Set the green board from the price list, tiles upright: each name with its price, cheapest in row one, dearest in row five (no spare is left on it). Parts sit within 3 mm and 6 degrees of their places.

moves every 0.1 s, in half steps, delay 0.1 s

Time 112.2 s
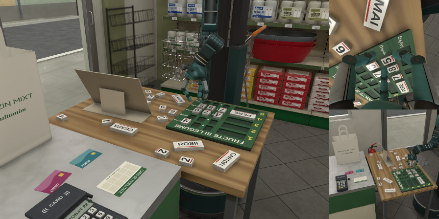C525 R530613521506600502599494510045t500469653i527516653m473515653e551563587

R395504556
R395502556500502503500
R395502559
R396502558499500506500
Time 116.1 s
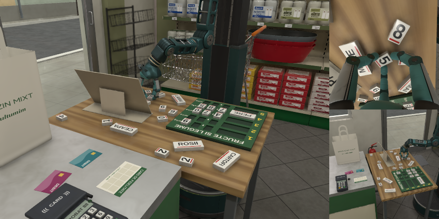C525 R481622547500600500599500514032t500476653i523513653m480512652e546564596

R503466493484526491500
R508472490472546485500
R513474481463560479500
R519476475460568474500
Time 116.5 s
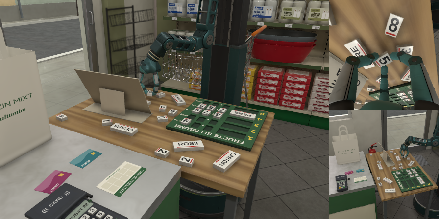C525 R482616545504599488600495497032t500476653i523513653m480512652e546564596

R524480468461570471500
R528484463463570467500
R532490458465570464500
R534494454470572460500
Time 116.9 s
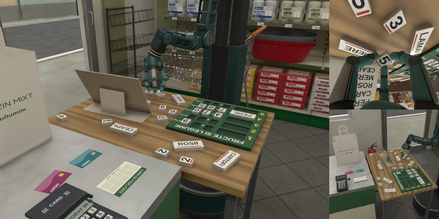C525 R487611538510590456583469454032t500476653i523513653m480512652e546564597

R536498450476572458500
R537498448480570458500
R540500445485570457500
R542502441490572454500
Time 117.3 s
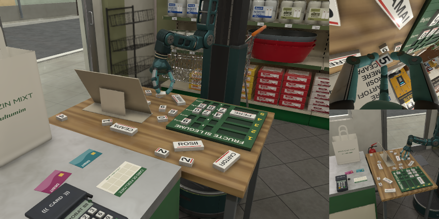C525 R495610527505577436537439430032t500476653i523513653m480512652e546564596

R545502439497572453500
R546500436502570454500
R547500435510568454500
R547502435517568454500
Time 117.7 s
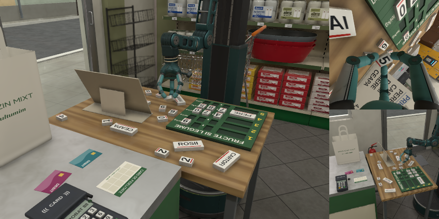C525 R504610514495574433477434428032t500476653i523513653m480512652e544563592

R547502435523568457500
R549500437531566461500
R546500441538566464500
R542504449542566466500
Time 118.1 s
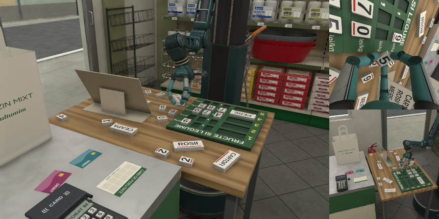C525 R515611501490587452427460444032t500476653i523513653m480512652e539559577

R537508459544566469500
R531510471545562474500
R522510482538552481500
R514510492526540489500
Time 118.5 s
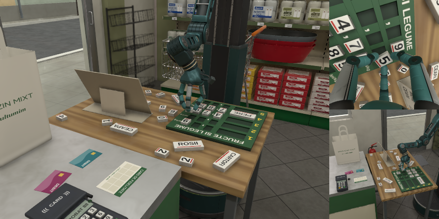C525 R523613492495599486403493479032t500476653i523513653m480512652e534550558

R506512498514524492500
R501512502505510497500
R498510501
R498508501
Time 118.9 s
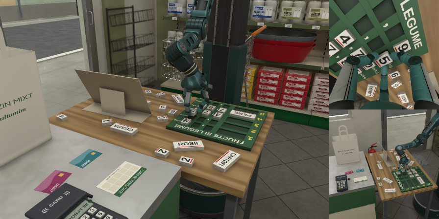C525 R526615492500600500400500498032t500476653i523513653m480512652e532545552

hold
hold
hold
hold
R498508501500502500500
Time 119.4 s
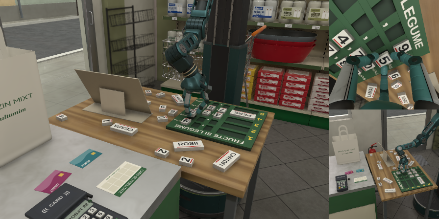C525 R525616492500600500400500498032t500476653i523513653m480512652e532545552

R497514502
R497516502500502500500
R498514501
R500510500
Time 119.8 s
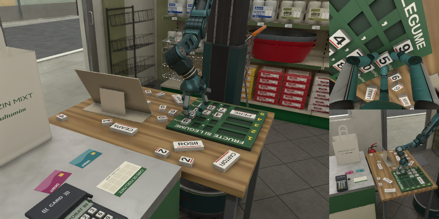C525 R525619492500600500400500500032t500476653i523513653m480512652e532544551

R500506500
hold
Rt500501500m499500501
Rt500501499i499500500
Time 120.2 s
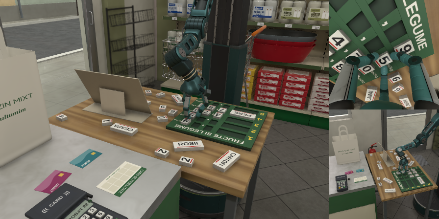C525 R525620492500600500400500500032t500476653i522513652m480512652e531544551

hold
R500502500
R501502502t500501500
Rt500500501i501500500
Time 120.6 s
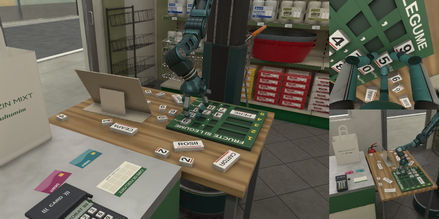C525 R525620492500600500400500500033t500475653i522513652m479512653e531544551

R502502503t500499500i502501500m499501500
R503500505t500498500i502501500m498501500
R502494503t500497500i503502500m497502500
R502488503t500494500i505503500m494503500
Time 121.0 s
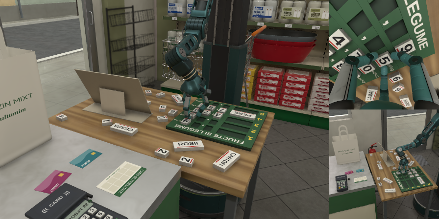C525 R525620493500600500400500500036t500474653i524514653m478513653e532545552

R502484506
R502482510t500498500i501501500m497502500
R495480513500506500500m499500500
R478482518500516500500
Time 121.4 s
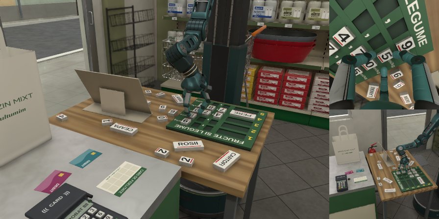C525 R526616494500600500400500500046t500469653i527516653m473515653e533547554

R448488534502530499500
R419496549503544500500
R404500562503552500500
R398500567502554499500
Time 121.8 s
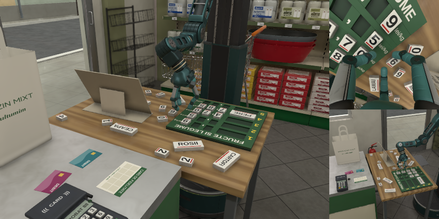C525 R513614502500600501403500525045t500469653i527515652m473515653e530551562

R397500569502556499500
R397500569501556502500
R398502571502556503500
R400500570500556503500
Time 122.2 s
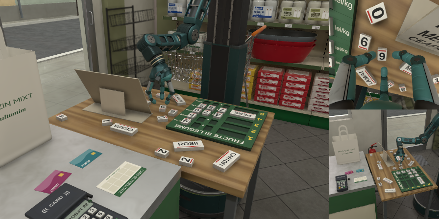C525 R491614517501600501422500562045t500470653i527515652m473515653e524554573

R404500569500556503500
R414500565500554503500
R436506547500542503500
R462512529500528503500
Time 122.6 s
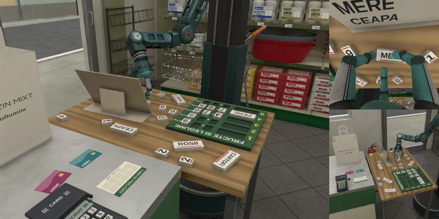C525 R471615532500600500453500588045t500470653i527515652m473515653e520555581

R484512511
R495508503500504500500
R499504498
hold
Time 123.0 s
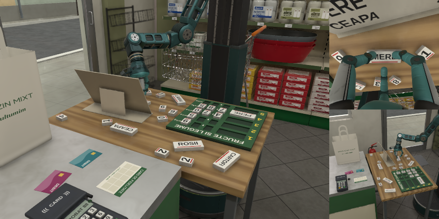C525 R468617534500600500461500592045t500470653i527515652m473515653e518555583

hold
hold
R498504497t500495500i504502500m496502500
R497508495498498501500t500489500i509505500m491505500
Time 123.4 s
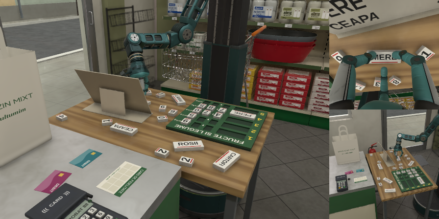C525 R468617534500600500461500592045t500469653i527515652m473515653e518555583

R497512495i509505500m491505500
R499518498
R500520500
R500518500
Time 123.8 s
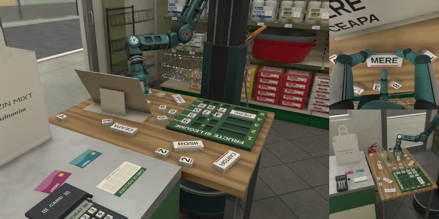C525 R467620533500600500460500592066t500459653i536521653m464521653e517554582

R500512500
R500508500
hold
hold
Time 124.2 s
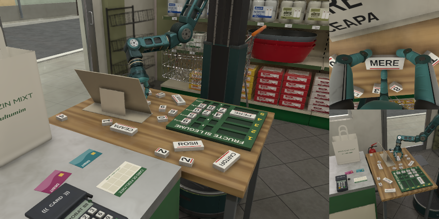C525 R467623533500600499460500592067t500459653i536521653m464521653e517554582

hold
Rt500506500i495497500m506497500
hold
Ri495497500
hold
Rt500502499i498499500m503498499
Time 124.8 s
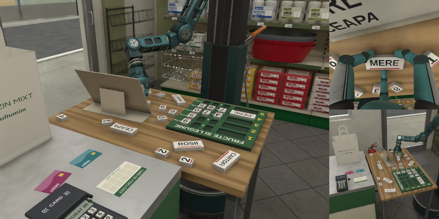C525 R467623533500600499460500592056t500464653i532518653m468518653e517554582

Rt500503499i497498500m505497499
Rt500503498i496498499m506497498
Rt500503498i496497499m506496498
Rm507496498
Rt500502500
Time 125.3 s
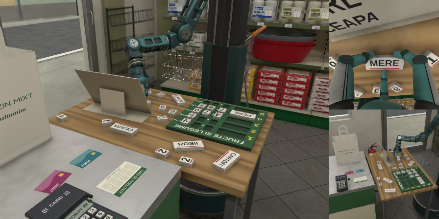C525 R467623533500600499460500592053t500466651i530517653m469518653e517554582

Rt500501501
hold
R500496500
R500482500
R505466497
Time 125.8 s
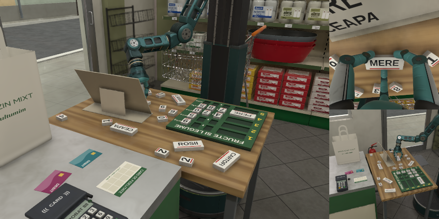C525 R467622533500600499460500592053t500466652i530517653m469518653e517554582

R525456483501502502500
R551456469502504499500
R580466454502502499500
R596478445503498498500
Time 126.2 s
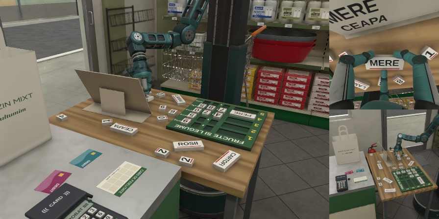C525 R473614530500600500461500592053t500466652i530517653m469518653e522556582

R604488442503494498500
R606494443503492498500
R608498444503492498500
R606498446502492496500
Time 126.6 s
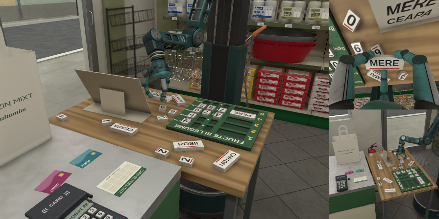C525 R494611518500600503458498591053t500466652i530517653m469518653e532559580

R606500446500492497500
R608500444500490500500
R607500447500490500500
R607500447499492498500
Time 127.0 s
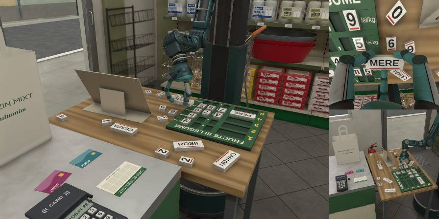C525 R517611506501600504452496588053t500466652i530517653m469518653e539560577

R607500447497492500500
R608500449496492501500
R609502451496494501500
R608502449496496501500
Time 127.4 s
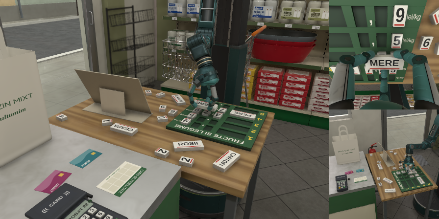C525 R541611495500600503447497585053t500466652i530517653m469518653e546559572

R605504451494498499500
R598508456
R578512468497502500500
R553512478497504500500
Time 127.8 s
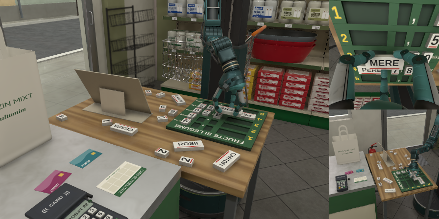C525 R563612485500600501445499584053t500466652i530517653m469518653e553556565

R528514488499504498500
R509514496
R500510500
R498506501
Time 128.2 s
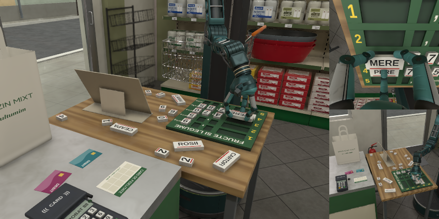C525 R571615481500600501447499585053t500466652i530517653m469518653e556554562

hold
R500502500
hold
hold
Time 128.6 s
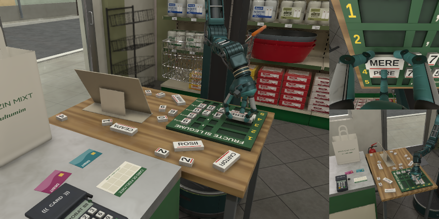C525 R570616481500600500447500585053t500466653i530517653m469518653e556554562

R500506500498502501500
R500514500
R500518500
R500514500
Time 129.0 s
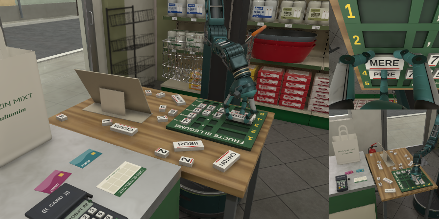C525 R571618481499600500448500585053t500466653i530517653m469518653e556554562

R500508500
R500504500
R500502500
hold
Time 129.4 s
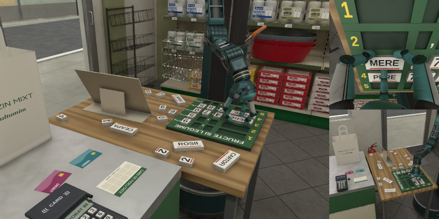C525 R571620481499600500448500585053t500466652i530517653m469518653e556554562

hold
Rt500499500i501500500m503498499
Rt500501500i499500500m500500501
R499500498t500499500i501500500m499501500
Rt500498500i501501500m498501500
R500502500t500497500i502501500m498501500
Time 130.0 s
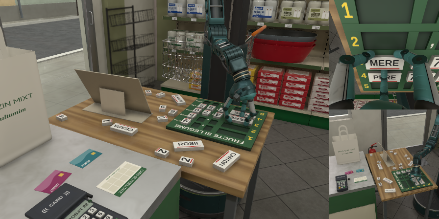C525 R570620481500600500448500585055t500465653i531518653m468519653e556554562

Rt500497500i503502500m498501500
Rt500495500i505503500m495503500
Ri504502500m494503500
Rm494503500
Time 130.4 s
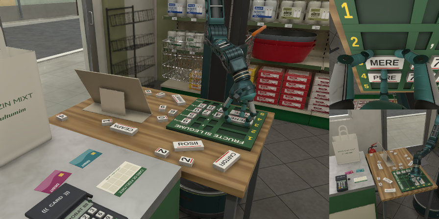C525 R570620481500600500448500585061t500461653i534519653m467519652e556554562

Rm494503500
R501500502
R500500500m494503501
R500496500
R500490500m494503501
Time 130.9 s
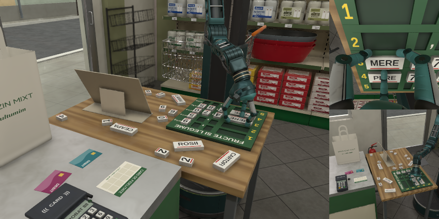C525 R570620481499600500448500585066t500459653i536521653m465520652e556554561

R499486498
R497484492
R491482494
R483480507499504498500m503498500
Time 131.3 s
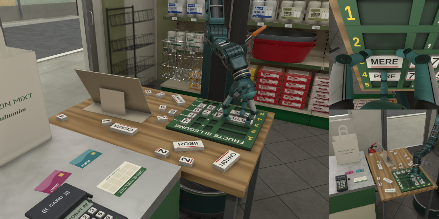C525 R570618480500600500448500585070t500459653i536521653m460523653e556554561

R465484530496510498500m504497500
R439490552496516498500
R418496572496522498500
R408500581499526498500
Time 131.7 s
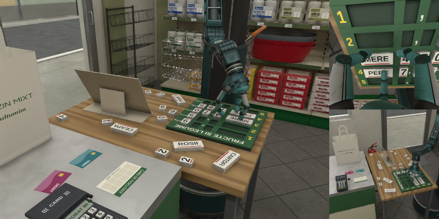C525 R563614485501600497454503589067t500459653i536521653m463522653e553558569

R405502584500530500500
R405502584501532502500
R406500585503532500500
R407500584503534500500
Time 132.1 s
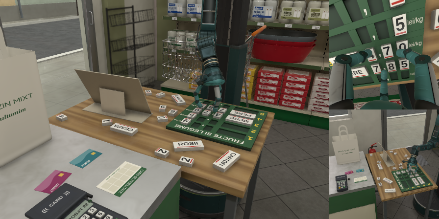C525 R542614503501600496474504596067t500459653i536521653m463521653e550563587

R406502585504538502500
R406502585506540501500
R406502585506542501500
R407502584506544501500
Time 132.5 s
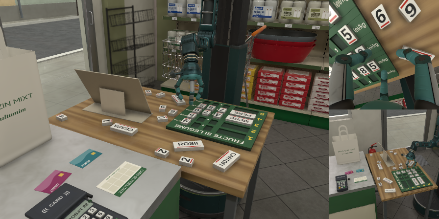C525 R523614521501600498501502600067t500459653i536521653m463521653e551564600

R407502584504544502500
R409500586504546502500
R409500586504546502500
R409500586504546502500
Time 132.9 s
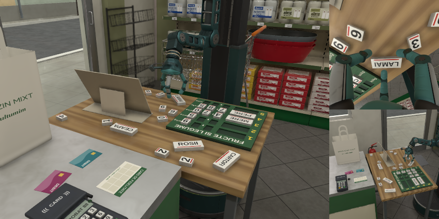C525 R503614540501600500533500594067t500459653i536521653m463521653e554564604

R409502586502546503500
R412502583501546502500
R429504569501538502500
R452508546501526502500
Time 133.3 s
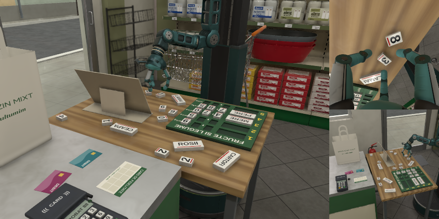C525 R485614558500600500563500578067t500459653i536521653m463521653e554564603

R471512525501514502500
R487510509
R497506502
hold
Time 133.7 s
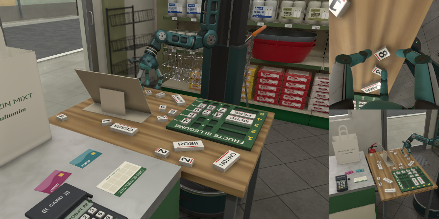C525 R478616565500600500572500569067t500459653i536521653m463521653e551564602

R500502500
hold
hold
R496504498500498500500t500506500i495497500m505497500
R492508496t500511500i490494500m510494500
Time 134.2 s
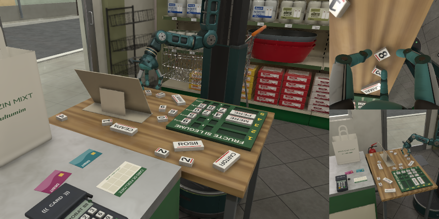C525 R477617565500600500572500569067t500459653i536521653m463521653e552564602

R493512497t500503499i496498499m504498499
R497516500t500507498i491495497m509495497
R500520500t500503500i497498500m504498500
R500518500t500503500i497498500m503498500
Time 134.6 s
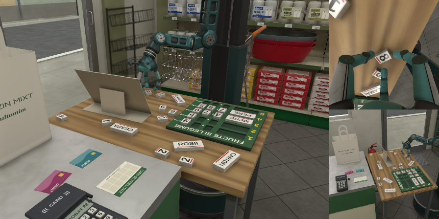C525 R476619565500600501571500570050t500466652i528516652m471517652e550564601

R502514499t500505499i493496498m507496498
R500508500t500500501i499500500m501500500
Rt500503499i496498499m505497499
Rt500498501i504502502m497502502
